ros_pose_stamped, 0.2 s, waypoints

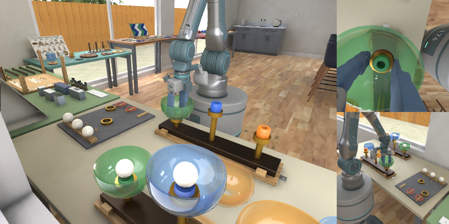R 320 151 114, -5 -2 -100, -97 -22 5, 54. Base. Camera 737 805 484, -43 -79 -44, -88 47 1
pose: {position: {x: 0.3201, y: 0.1511, z: 0.1138}, orientation: {x: 0.782, y: -0.623, z: -0.013, w: 0.024}}
gripper: {position: 0.0541}
base: {forward: 0.0000, left: 0.0000, turn_left: 0.000}

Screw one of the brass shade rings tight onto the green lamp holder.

pose: {position: {x: 0.3251, y: 0.1733, z: 0.1118}, orientation: {x: 0.434, y: -0.900, z: -0.027, w: 0.012}}
gripper: {position: 0.0452}
